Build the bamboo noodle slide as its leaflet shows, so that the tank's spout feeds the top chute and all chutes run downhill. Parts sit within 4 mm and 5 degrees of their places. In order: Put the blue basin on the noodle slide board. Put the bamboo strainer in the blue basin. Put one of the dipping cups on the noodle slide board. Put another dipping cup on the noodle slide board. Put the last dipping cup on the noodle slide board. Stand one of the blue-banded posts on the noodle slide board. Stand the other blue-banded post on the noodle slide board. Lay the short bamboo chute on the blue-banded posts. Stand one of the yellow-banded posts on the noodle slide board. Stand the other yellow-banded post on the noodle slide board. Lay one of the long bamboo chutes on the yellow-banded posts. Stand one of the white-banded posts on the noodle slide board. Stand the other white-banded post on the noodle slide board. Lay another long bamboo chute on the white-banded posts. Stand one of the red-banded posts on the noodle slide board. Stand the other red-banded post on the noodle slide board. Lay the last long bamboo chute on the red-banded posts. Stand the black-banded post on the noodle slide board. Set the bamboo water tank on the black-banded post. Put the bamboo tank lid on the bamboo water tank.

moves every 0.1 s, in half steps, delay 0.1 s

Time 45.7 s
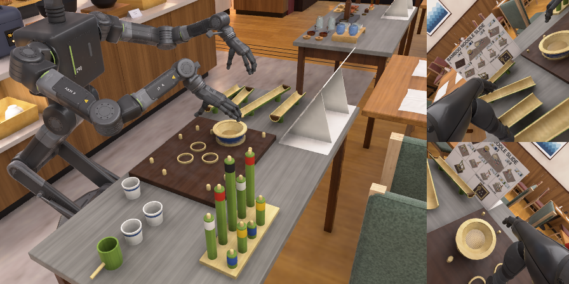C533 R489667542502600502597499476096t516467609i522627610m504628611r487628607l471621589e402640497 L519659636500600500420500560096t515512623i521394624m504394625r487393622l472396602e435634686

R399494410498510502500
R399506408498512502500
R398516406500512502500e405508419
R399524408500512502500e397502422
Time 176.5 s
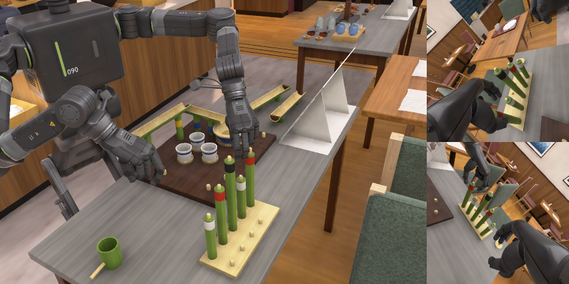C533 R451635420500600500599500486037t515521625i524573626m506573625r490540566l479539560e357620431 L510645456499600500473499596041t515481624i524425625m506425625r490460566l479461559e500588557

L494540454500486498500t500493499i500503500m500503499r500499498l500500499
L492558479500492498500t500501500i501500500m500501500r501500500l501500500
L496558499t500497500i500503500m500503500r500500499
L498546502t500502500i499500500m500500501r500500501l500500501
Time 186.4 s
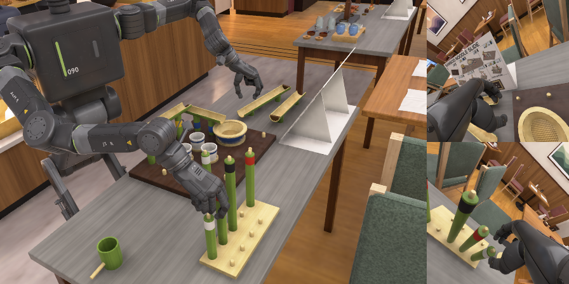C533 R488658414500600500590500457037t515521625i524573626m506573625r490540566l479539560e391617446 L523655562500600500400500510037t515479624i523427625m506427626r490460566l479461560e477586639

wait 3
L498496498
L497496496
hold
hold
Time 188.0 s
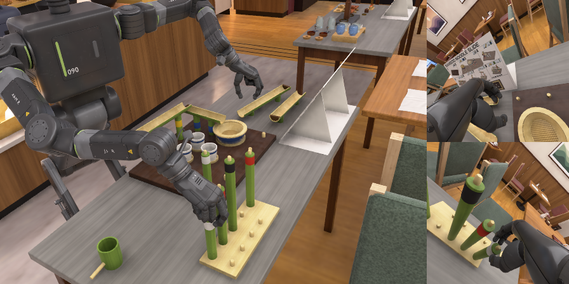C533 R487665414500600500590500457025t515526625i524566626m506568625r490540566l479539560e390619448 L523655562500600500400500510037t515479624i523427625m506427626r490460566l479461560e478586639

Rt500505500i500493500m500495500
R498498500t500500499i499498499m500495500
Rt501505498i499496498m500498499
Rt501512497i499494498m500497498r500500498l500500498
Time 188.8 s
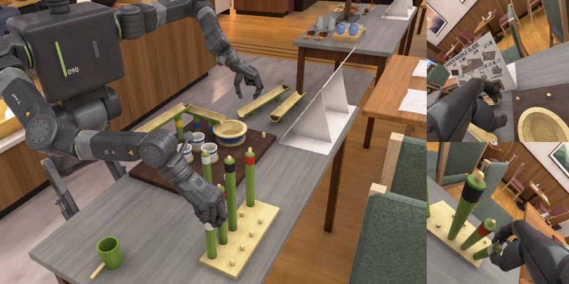C533 R487665414500600500590500457018t514529624i524561626m506563625r490540563l479539557e390619448 L523655562500600500400500510037t515479624i523427625m506427626r490460566l479461560e478586639

R498474500r500500497l500500498
R496448501r500500497l500500498
R487416506
R475400519r500501497l500501498
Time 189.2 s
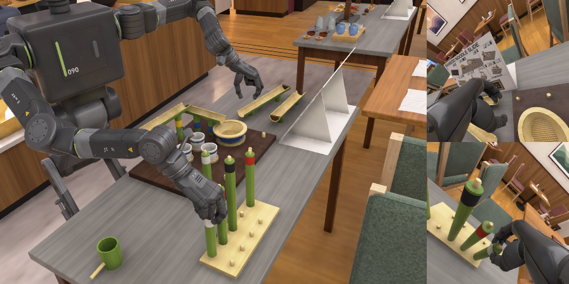C533 R487661414500600500590500457018t514529624i524561626m506563625r490540560l479540555e390618447 L523655562500600500400500510037t515479624i523427625m506427626r490460566l479461560e478586639

R457398542e460494466
R439414567
R427440592502496500500r499501499l500501498
R425462606502492502500
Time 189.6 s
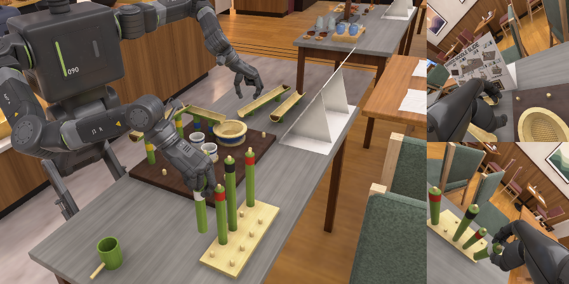C533 R479642423501600499590499457018t514529624i524561626m506563625r490541557l479541552e381619440 L523655562500600500400500510037t515479624i523427625m506427626r490460566l479461560e478586639

R429482616502490502500
R434492621500490502500r500502499
R438504624500490502500 L498498500
R442512622502488502500
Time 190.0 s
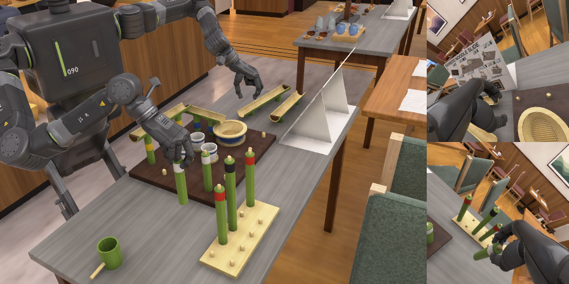C533 R466638445501600499593499463018t514529624i524561626m506563625r490542556l478541551e374627440 L523655562500600500400500510037t515479624i523427625m506427626r490460566l479461560e478586639

R444520623502488502500
R448524623502488502500e494534521
R452528624502488502500
R454532624502490502500
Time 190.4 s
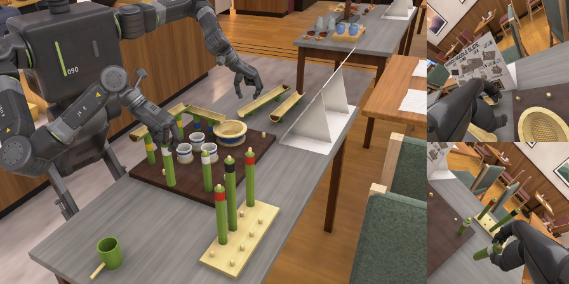C533 R456642468501600500595499470018t514529624i524561626m506563625r490543556l478541551e372634444 L523655562500600500400500510037t515479624i523427625m506427626r490460566l479461560e478586639

R458536623e515520526
R462540620500496500500e522494508
R467542605e526492510
R473540590e525510526
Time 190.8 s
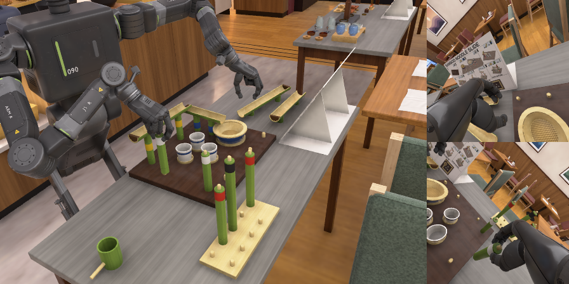C533 R450648489501600500596499473018t514529624i524561626m506563625r490543556l478541551e374636447 L523655562500600500400500510037t515479624i523427625m506427626r490460566l479461560e478586639

R481536566
R487530545
R492520522
R497508507
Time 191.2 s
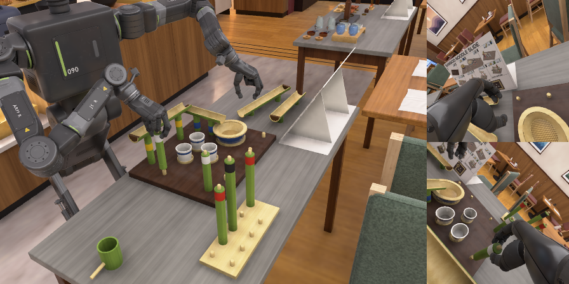C533 R446656503501600500596499474018t514529624i524561626m506563625r490543556l478541551e377639452 L523655563500600500400500510037t515479624i523427625m506427626r490460566l479461560e478586639

hold
R500498498
hold
hold
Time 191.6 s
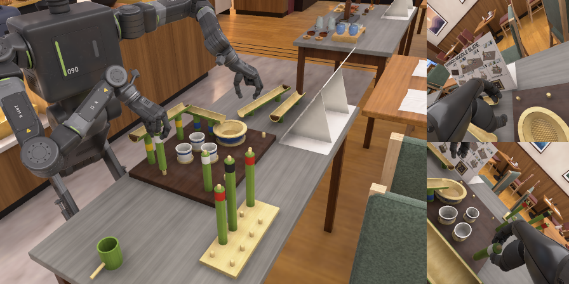C533 R446657505501600500596499474018t514529624i524561626m506563625r490543556l478541551e376639453 L523655562500600500400500510037t515479624i523427625m506427626r490460566l479461560e478586639

hold
hold
hold
R499500496
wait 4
R500500500
R502502502
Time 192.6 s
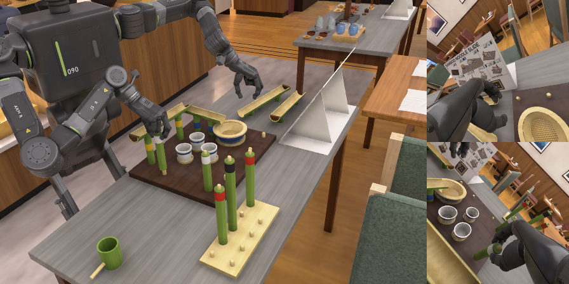C533 R446657504501600500596499474018t514529624i524561626m506563625r490543556l478541551e376639453 L523655562500600500400500510037t515479624i523427625m506427626r490460566l479461560e478586639

R502506502
R500510500
R498512498
R498512498
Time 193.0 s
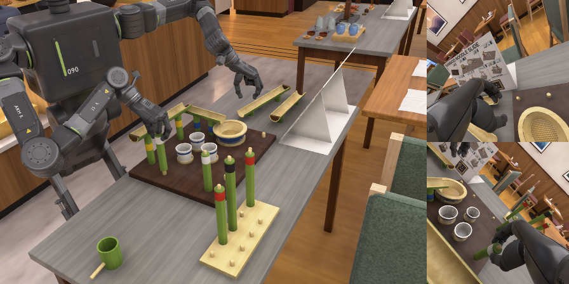C533 R446659505500600500596500474018t514529624i524561626m506563625r490543556l478541551e376640453 L523655562500600500400500510037t515479624i523427625m506427626r490460566l479461560e478586639

R498512498
R500512498
R500512498
R500512498
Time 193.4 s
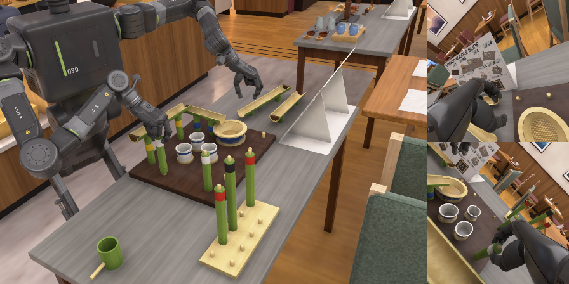C533 R446661505500600500596500474018t514529624i524561626m506563625r490543556l478541551e375641453 L523655562500600500400500510037t515479624i523427625m506427626r490460566l479461560e478586639

R497512496502500500500
R497512496
R497508496
hold
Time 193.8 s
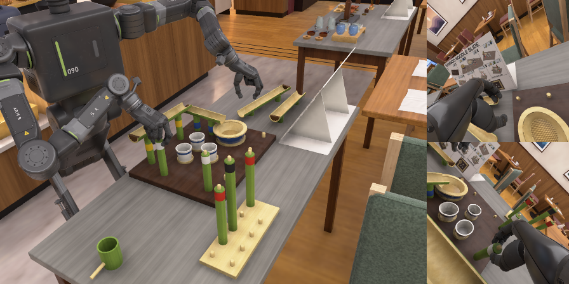C533 R446664504501600501596500474018t514529624i524561626m506563625r490543556l478541551e373642453 L523655562500600500400500510037t515479624i523427625m506427626r490460566l479461560e478586639

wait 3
Rt502511497i499494498m500495498
Rt500503500i500499500m500499500
Rt500499500i500501500m500501500
Rt500499500i500502500m500502500
Rt500498500i500502500m500502500
Ri500502500m500502500
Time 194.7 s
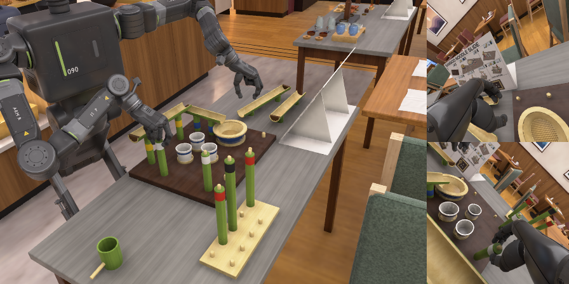C533 R446664504500600501596500474023t514526625i525564626m506566625r490543556l478541551e373642453 L523655562500600500400500510037t515479624i523427625m506427626r490460566l479461560e478586639

Rt500498500
Rt501500500i499504500r500498502l500499501
Rr500499504l500499503
Ri500502500r500497505l501498506
Rt500501500r500499506
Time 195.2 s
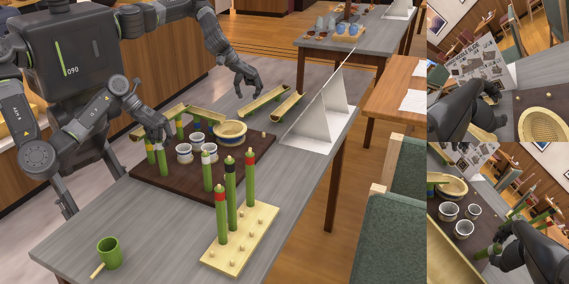C533 R446664504501600501596500474026t515526625i524567626m506567625r490542559l478540553e373642453 L523655562500600500400500510037t515479624i523427625m506427626r490460566l479461560e478586639

Rr500500504l500500503
R500492498t500497500i500503500m500504500r500501503l500500503 L497502505
R500470498t500495500i500505500m500506500r500500502l500500502 L494512521500502500500
R498450488t500495500r500500502 L489528542500506500500t500504500i500496500m500496500
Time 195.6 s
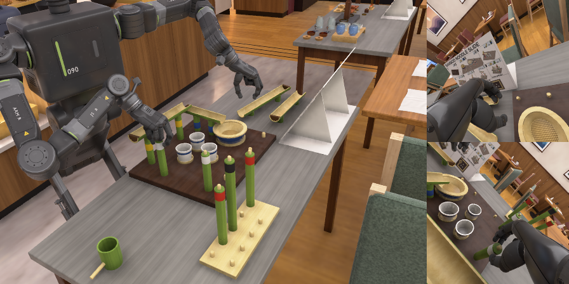C533 R446663504500600501596500474029t515525625i524569626m506569625r490541564l478539558e373642453 L522655563500600500400500510037t515479624i523427625m506427626r490460566l479461560e478586639

R495442458500496500500l500500501 L488544569502518500500t500509500i500491500m500490500
R489452423500492500500r500500501e468462445 L489554589502530500500t500512500i500488500m500488500e426486555
R483470389500486500500 L496560606504538499500
R475488370500482500500 L503560613504542497500i500496500
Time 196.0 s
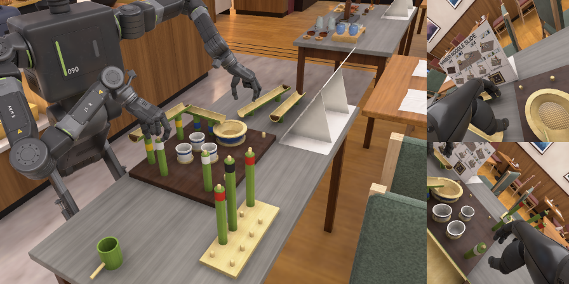C533 R445654495501600501597500477036t515521625i524572626m506573625r490541566l478539559e372637448 L521664577500600501403500523057t515489624i524417626m506417626r490460566l479461560e468584647

R468500363500478500500 L515558619504542497500
R466504372500480500500 L521550612502540498500
R471506402500484500500 L525534587502530500500
R478506431500488500500 L526520558502522500500
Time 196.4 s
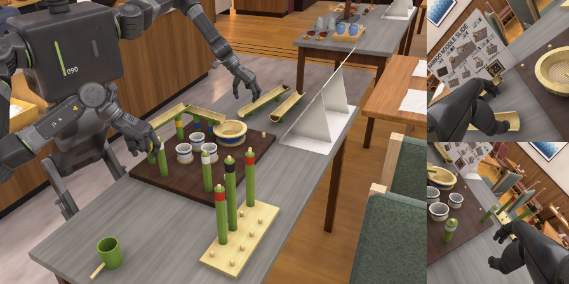C533 R438654469500600500600500491037t515521625i524572626m506573625r490541566l478539559e348629434 L524676601502600504413500550062t515492624i524415626m506415626r490460566l479461560e459576651

R481506447500490500500 L526514542502518500500
R481506449500492500500 L526512542502516498500
R479506449500492500500 L526512544502516498500
R478506453500492500500 L532508543500518498500
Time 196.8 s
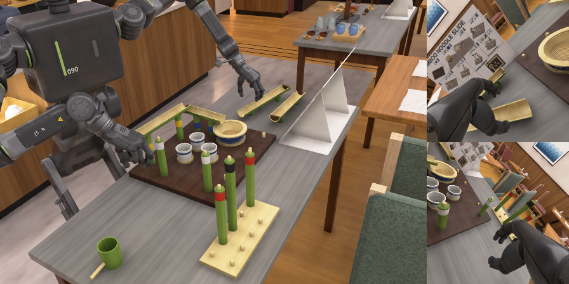C533 R435655459500600500600500497037t515521625i524572626m506573625r490541566l478539559e339626431 L529678610503600504420500560062t515492624i524415626m506415626r490460566l479461560e467569646

R476508455500492500500 L536510543500520500500
R476508457500494500500 L538508544502520500500e539506469
R476508457500494500500 L540508546502518500500
R472506458500494500500 L551506548502518498500
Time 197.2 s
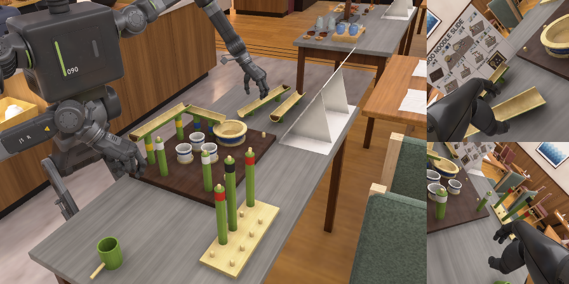C533 R430656451500600500600500502037t515521625i524572626m506573625r490541566l478539559e332623430 L537680618504600504428500570062t515492624i524415626m506415626r490460566l479461560e476569638

R471508462500494500500 L559506547502516498500
R479504473 L557508539502510500500
L545510527
L526508512
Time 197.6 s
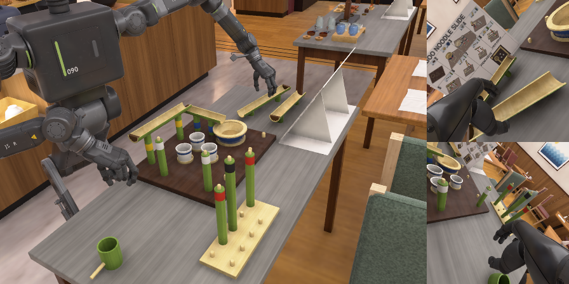C533 R426657446501600500600499505037t515521625i524572626m506573625r490541566l478539559e326621430 L547682626505600504434500575062t515492624i524415626m506415626r490460566l479461560e480577636

L511502504
hold
hold
hold
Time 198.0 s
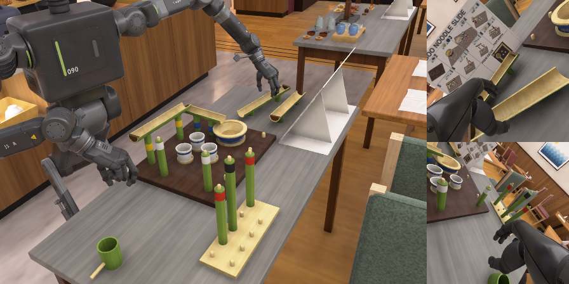C533 R426657446500600500600500505037t515521625i524572626m506573625r490541566l478539559e326621430 L549683627505600504434500575062t515492624i524415626m506415626r490460566l479461560e481579636

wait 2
R500500498
L500498498
L501498496
hold
L500498498
hold
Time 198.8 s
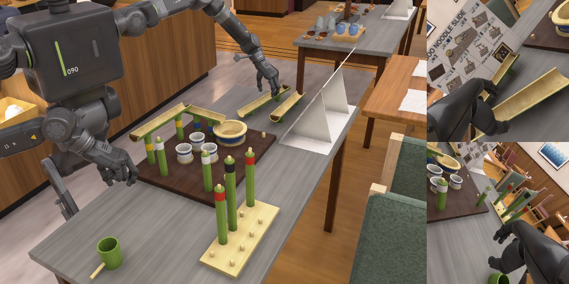C533 R427657446500600500600500505037t515521625i524572626m506573625r490541566l478539559e326621430 L549683627505600504433500575062t515492624i524415626m506415626r490460566l479461560e481579635

hold
L498506500
L498514500
L498526498
L500532498t500496500i500502500m500503500
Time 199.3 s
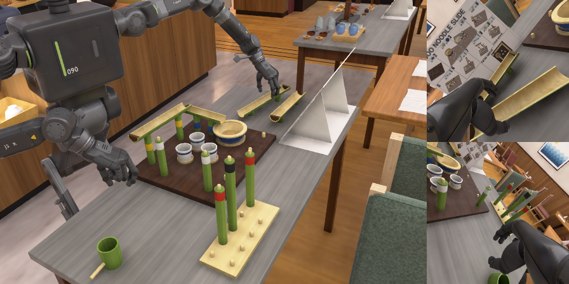C533 R427657446500600500600500505037t515521625i524572626m506573625r490541566l478539559e326621430 L549685627505600504433500575062t515492624i524415626m506415626r490460566l479461560e481581635

L500528498t500494500i500505500m500505500
L498520498t500494500m500505500
L498508498502500498500t500495500i500505500m500506500
L498502498t500496500i500505500m500506500
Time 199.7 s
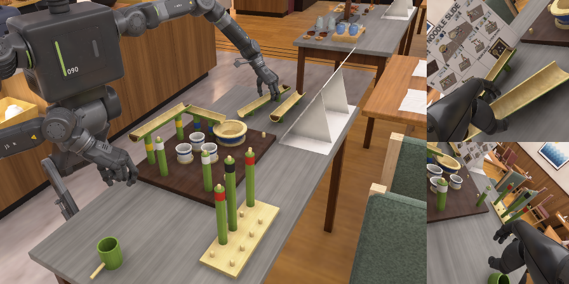C533 R427657446500600500600500505037t515521625i524572626m506573625r490541566l478539559e326621430 L549690627505600504433500575052t515486624i524419626m506420626r490460566l479461560e482585635

Lt500496500i500505500m500506500
Lt500496500i500505500m500506500
Lt500501500i500505500m500501499
Lt500499500i500501500m500502499
